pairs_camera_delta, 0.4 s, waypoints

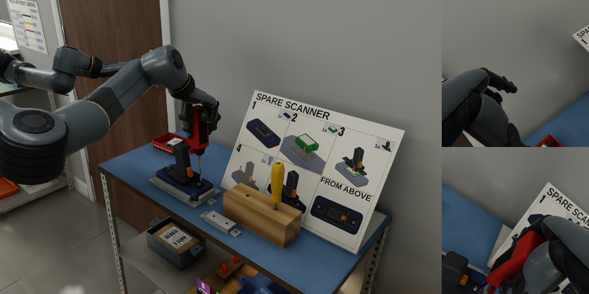R -57 -44 960, -1 89 46, 76 -29 58, 36, tips 17 18 123, 26 71 125, 6 70 124, -14 43 56. L -253 -171 1143, 49 72 50, -71 66 -25, 71, tips 17 13 122, 29 -105 124, 6 -43 75, -13 -40 67. Base. Camera 610, 0 -89 -46

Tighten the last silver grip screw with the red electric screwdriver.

R: position x=+0 y=-6 z=-3 rotation rx=+0.0 ry=+0.2 rz=+0.1 grip=-15 thumb thumb_x=+3 thumb_y=+36 thumb_z=-12 index index_x=-2 index_y=-19 index_z=-6 middle middle_x=+0 middle_y=-18 middle_z=-7 ring ring_x=+0 ring_y=+0 ring_z=+0 | L: position x=+0 y=+0 z=+0 grip=+1 thumb thumb_x=+0 thumb_y=+0 thumb_z=+0 index index_x=+0 index_y=+0 index_z=+1 middle middle_x=+0 middle_y=+0 middle_z=+0 ring ring_x=+0 ring_y=+0 ring_z=+0 | base forward=+0 left=+0 turn_left=+0.0
